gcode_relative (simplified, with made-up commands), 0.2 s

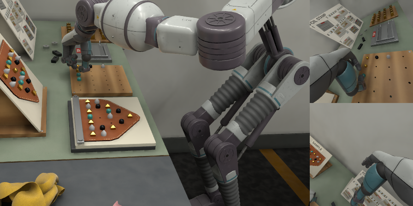R 773 -186 1200, 0 0 -100, 100 0 0, 119, tips 21 -14 152, 30 130 154, 6 130 155. L 668 -8 810, -2 4 -100, -38 92 4, 7, tips 24 -38 133, 26 -78 135, 9 -54 92. Camera 1036 1355 1357, -40 -81 -42, -91 41 8

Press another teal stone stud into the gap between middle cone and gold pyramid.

T2 G91 G1 X-0.2 Y0.4 Z-9.1 A0.0 B0.0 C0.0 S7.0
T2 M100 (thumb) 0.0 -1.0 0.0
